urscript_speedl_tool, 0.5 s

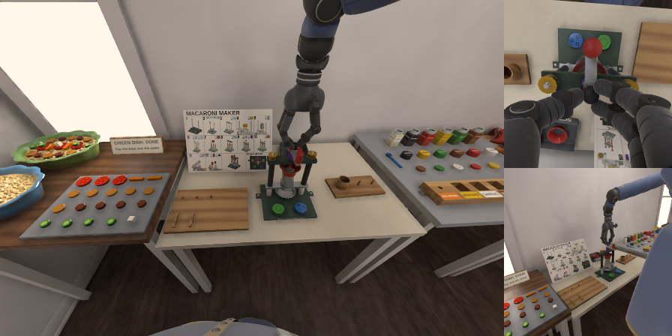R 144 308 471, 0 100 -3, -100 0 -5, 10, tips 0 -16 176, 15 16 178, -15 15 177. Head 8 42. Camera 589, 0 67 74, 100 0 0

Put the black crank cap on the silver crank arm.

speedl(in_tool([-0.001, -0.001, 0.003, 0.00, -0.05, 0.00]), a=5)
rq_move(255)
set_thumb([0.000, 0.000, 0.000])
set_index([0.000, 0.000, 0.000])
set_middle([0.000, 0.000, 0.000])
set_head([0.00, 0.00])
